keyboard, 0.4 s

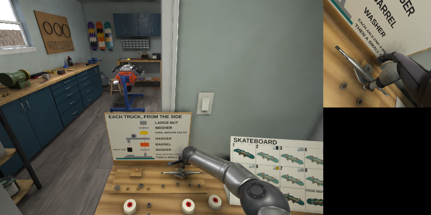R 105 606 553, -1 100 0, 1 0 100, 72, tips 12 -3 105, 20 82 105, 5 82 105, -9 33 56. Base. Head 0 25. Camera 674, 0 43 90, 100 0 0

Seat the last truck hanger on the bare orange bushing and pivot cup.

> a1 f14 q1
